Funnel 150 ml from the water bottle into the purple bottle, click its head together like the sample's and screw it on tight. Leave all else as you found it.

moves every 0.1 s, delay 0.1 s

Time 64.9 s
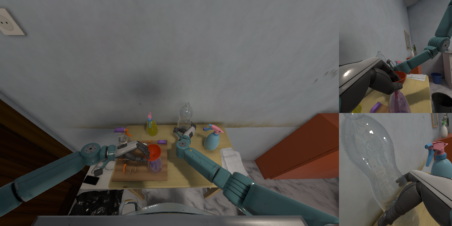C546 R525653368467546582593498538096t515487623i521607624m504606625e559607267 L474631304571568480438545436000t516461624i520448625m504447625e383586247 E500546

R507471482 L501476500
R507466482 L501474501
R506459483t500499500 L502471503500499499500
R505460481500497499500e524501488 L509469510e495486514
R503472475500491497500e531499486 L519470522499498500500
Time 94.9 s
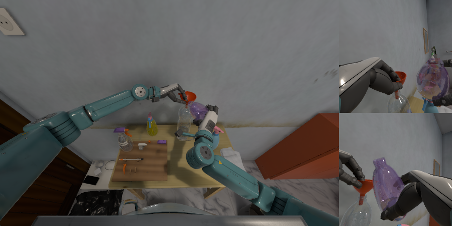C546 R537597340495555584567440543072t515500625i521586626m504588626e584608257 L519590359572568490450542424000t516461624i520448625m504447625e418568298 E500546

R475517483494486508500
R475521484494486507500
R475524485494486507500
R475529486493486507500e509499493
R474531487493486508500e508498495
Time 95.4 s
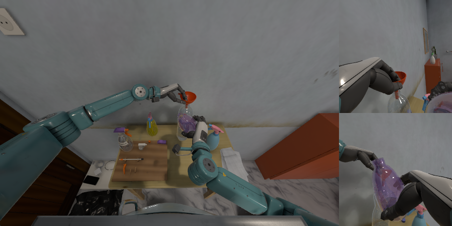C546 R523607331468561572560454565072t515500625i521586626m504588626e587609250 L519590359572568490450542424000t516461624i520448625m504447625e418568298 E500546

R474531488493486508500e506498495
R474532488493486507500e505499495
R474533487493486507500e504499498
R474533487493486507500
R474532488493486507500
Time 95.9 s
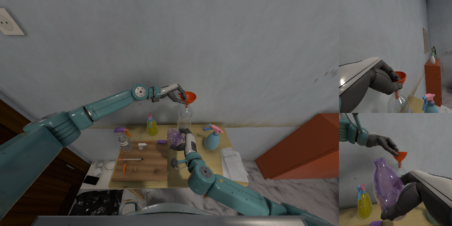C546 R508624324443563553546471584072t515501625i521587626m504588626e590608248 L519590359572568490450542424000t516461624i520448625m504447625e418568298 E500546

R474532488492486507500
R474532488492486508500
R474533488493486508500e495501506
R474533489493486507500e492501508
R474533489493486507500e488502508
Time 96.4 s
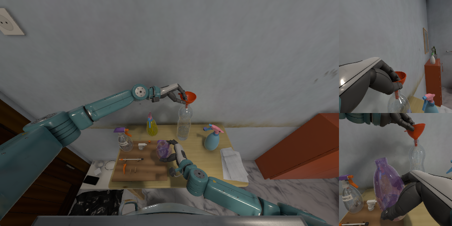C546 R493642317424559528526488596072t515501625i522587626m504588626e588609248 L519590359572568490450542424000t516461624i520448625m504447625e418568298 E500546

R476533489494488506500e485504505
R480533491495490505500
R487531495497494503500
R495527499
R500517499499499500500
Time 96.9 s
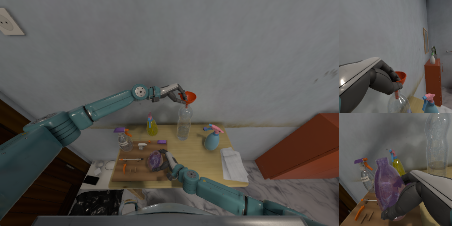C546 R482659311416553507508499600072t515501625i522587626m504588626e580611249 L519590359572568490450542424000t516461624i520448625m504447625e418568298 E500546

hold
hold
hold
R500500500
hold
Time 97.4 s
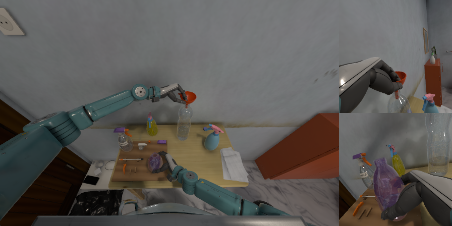C546 R482663311415553505507500600072t515501625i522587626m504588626e577612247 L519590359572568490450542424000t516461624i520448625m504447625e418568298 E500546

hold
hold
hold
hold
hold
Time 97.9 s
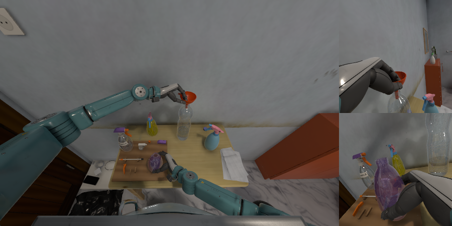C546 R482663311415553506507500600072t515501625i522587626m504588626e577612247 L519590359572568490450542424000t516461624i520448625m504447625e418568298 E500546

hold
hold
hold
hold
hold
